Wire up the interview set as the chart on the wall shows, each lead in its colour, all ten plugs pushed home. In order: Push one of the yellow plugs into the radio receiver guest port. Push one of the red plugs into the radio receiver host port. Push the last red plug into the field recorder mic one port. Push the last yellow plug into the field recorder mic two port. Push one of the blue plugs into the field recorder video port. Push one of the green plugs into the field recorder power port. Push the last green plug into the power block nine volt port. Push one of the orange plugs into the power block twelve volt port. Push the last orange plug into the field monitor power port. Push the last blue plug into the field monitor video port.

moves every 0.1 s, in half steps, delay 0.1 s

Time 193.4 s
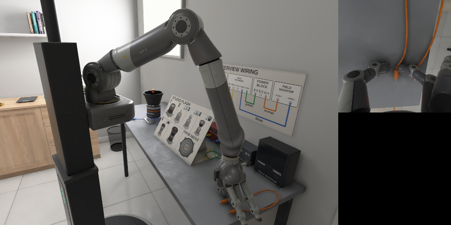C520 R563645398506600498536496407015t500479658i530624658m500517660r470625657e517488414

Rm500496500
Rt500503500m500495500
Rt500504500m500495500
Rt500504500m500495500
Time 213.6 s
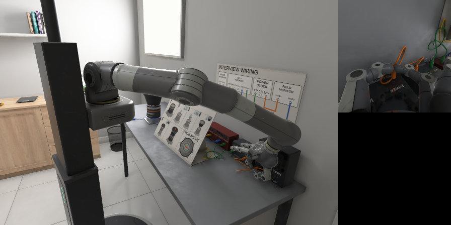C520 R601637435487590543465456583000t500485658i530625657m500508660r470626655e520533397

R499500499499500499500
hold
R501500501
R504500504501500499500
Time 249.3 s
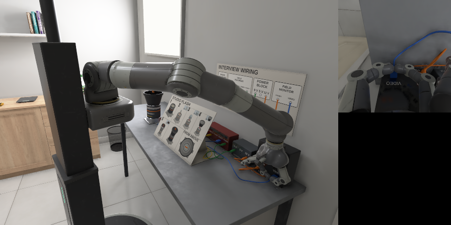C520 R614637418514599510456497590000t500486657i530626655m500508660r470626656e518525393

R502500504t500481501m500523500
R500500503t500474502m500530499
Rt500475502m500516500
R499500499501500501500t500488501m500504500
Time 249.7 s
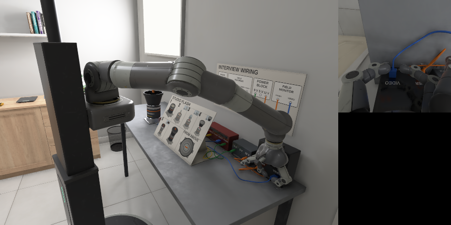C520 R614637419514598510455497589039t500469658i530625656m500531659r470625656e518524393

R497498497t500500501m500497501
R491488492500502500500t500506500
R481474491t500506499
R467460495497500503500
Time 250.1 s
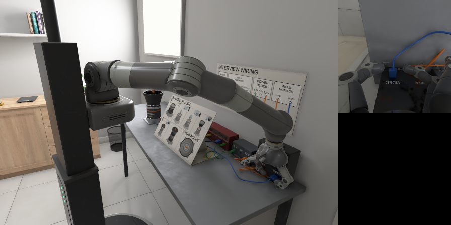C520 R612635418514598511455497589043t500465659i530625656m500531660r470625656e516521390

R459448506496500507500e482450487
R458444532494500513500
R459442560488500519500
R460444577486502522500
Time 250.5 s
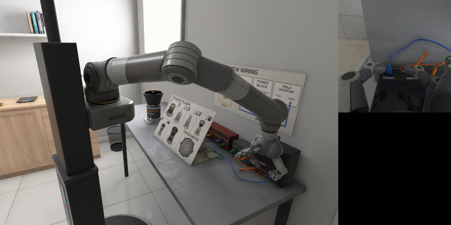C520 R603624421508599507456498590040t500467658i530625656m500531660r470625656e515508392

R463448580486502522500
R470458572490502518500e523472558
R479468565494502513500e516484544
R486478552498500509500e513490533
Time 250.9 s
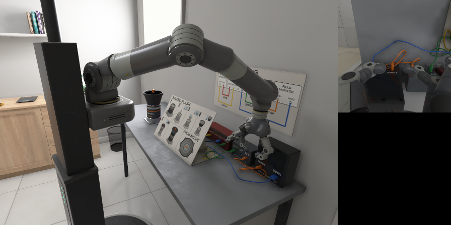C520 R596613438495600498457500590040t500467658i530625656m500531660r470625656e519500404

R494484540e508494521
hold
R500498506
hold
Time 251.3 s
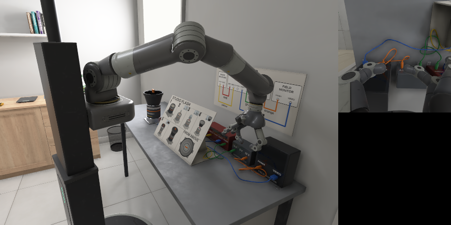C520 R594611444492600497457500590040t500467658i530625656m500531660r470625656e520500407

R499500501
R497500503
R492496517
R486492536
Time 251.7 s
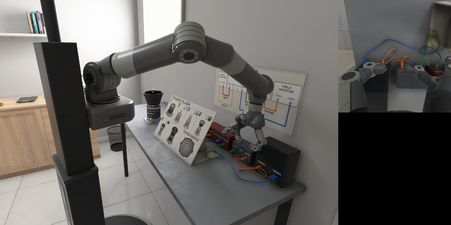C520 R594611445492600497457499590040t500467658i530625656m500531660r470625656e520499407

R479484556499498501500
R474476574
R471470592497500503500e508482542
R470468602496500504500
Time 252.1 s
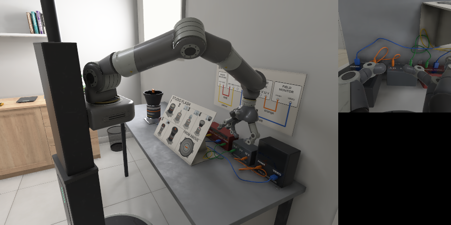C520 R589607459491600496457500590040t500467658i530625656m500531660r470625656e521495414

R466474609497498506500
R460482610497498506500
R457494607497500506500e514504559
R456502609499502504500e516512557
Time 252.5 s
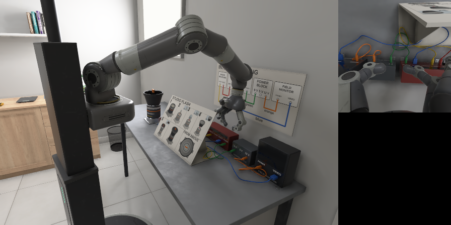C520 R581601483488599493456500590040t500467658i530625656m500531660r470625656e523493428

R456512609499502504500e515516564
R453516609497500506500e514520572
R456520609497500506500e512526573
R462520605499500504500e511530577
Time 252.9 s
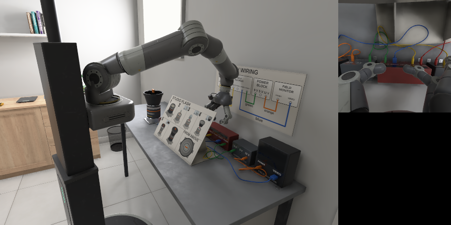C520 R571604508484598492457501590040t500467658i530625656m500531660r470625656e527497444

R465520592499500504500e507528570
R470516581e503524559
R475512561
R481508542
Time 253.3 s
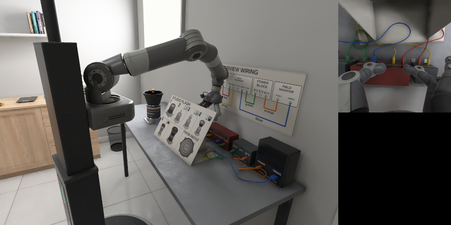C520 R564608527481598490457501590040t500467658i530625656m500531660r470625656e527503458

R490506520
R497502506
hold
hold
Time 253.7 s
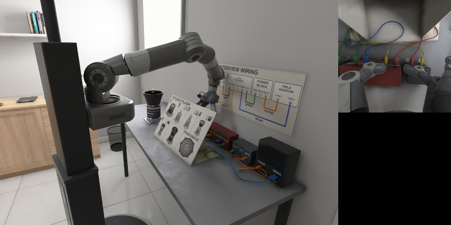C520 R562609532482598491457501590040t500467658i530625656m500531660r470625656e527503460

hold
hold
R500484500t500494504m500508507
R499464499t500490512m500512516
R496446499t500484517m500512514
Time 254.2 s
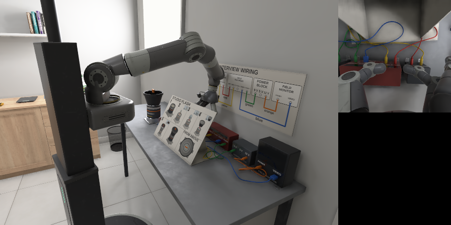C520 R562607532482598491457500590047t500465660i530625656m500535664r470625656e527501459

R493432496m500510510
R484416491501500496500e481444470
R474406487505500491500
R462404482505500488500
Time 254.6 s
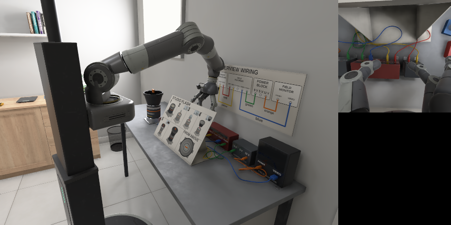C520 R559590530485598492457500590075t500450676i530625656m500548678r470625656e522488453

R454406480506500487500
R452410478506500487500e449420443
R452414476505500488500e446430446
R453430477505500491500e449440454
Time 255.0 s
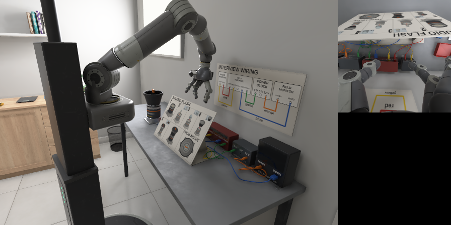C520 R549570526496600497457500590075t500450676i530625656m500548678r470625656e510469441

R452448478503500494500e454452464
R459468482
R470482486500500500500
R485492492
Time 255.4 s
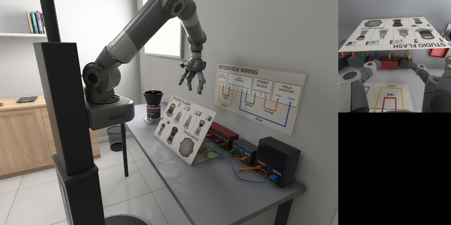C520 R540559521501600500457501590074t500450675i530625656m500548678r470625656e502461434

hold
R500500500
hold
hold
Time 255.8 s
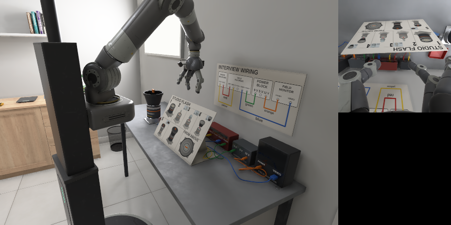C520 R539559521500600500457501590074t500450675i530625656m500548678r470625656e501461434

hold
hold
hold
hold
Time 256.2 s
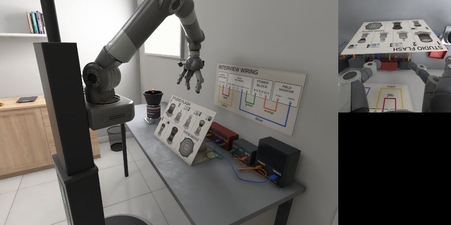C520 R539559521500600499457501590074t500450675i530625656m500548678r470625656e502461434

hold
hold
hold
hold
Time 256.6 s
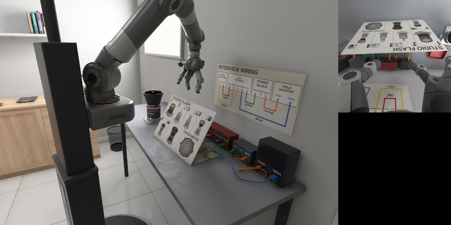C520 R539559520500600499457501590074t500450675i530625656m500548678r470625656e502461434

done
